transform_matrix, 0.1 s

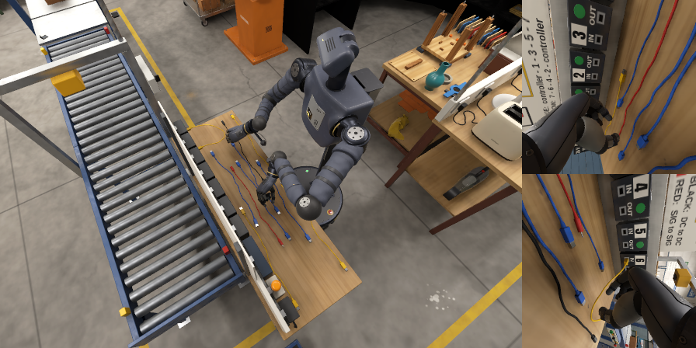R 476 -213 79, 18 -64 -74, 96 27 0, 14, tips 15 26 124, 15 67 125, 7 44 74, -10 40 66, -22 39 59. L 436 222 78, -2 66 -75, -100 -5 -1, 14, tips 15 -26 125, 15 -67 126, 6 -43 74, -10 -41 66, -21 -39 60. Base. Camera 629 675 1227, -16 -46 -87, -93 37 -2
right matrix: -0.200 0.963 0.179 0.476 0.716 0.269 -0.645 -0.213 -0.669 -0.001 -0.743 0.079; gripper: 0.014; thumb: 0.015 0.026 0.124; index: 0.015 0.067 0.125; middle: 0.007 0.044 0.074; ring: -0.010 0.040 0.066; little: -0.022 0.039 0.059
left matrix: 0.049 -0.999 -0.025 0.436 -0.749 -0.053 0.660 0.222 -0.661 -0.013 -0.751 0.078; gripper: 0.014; thumb: 0.015 -0.026 0.125; index: 0.015 -0.067 0.126; middle: 0.006 -0.043 0.074; ring: -0.010 -0.041 0.066; little: -0.021 -0.039 0.060
base: 0.000 0.000 0.000

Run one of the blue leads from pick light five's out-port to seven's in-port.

right matrix: -0.142 0.983 0.115 0.474 0.728 0.182 -0.661 -0.211 -0.671 -0.010 -0.741 0.063; index: 0.015 0.068 0.125; middle: 0.006 0.044 0.073; ring: -0.010 0.040 0.065; little: -0.021 0.039 0.059
left matrix: 0.106 -0.990 -0.095 0.431 -0.737 -0.143 0.661 0.228 -0.668 0.000 -0.744 0.063; index: 0.015 -0.067 0.125
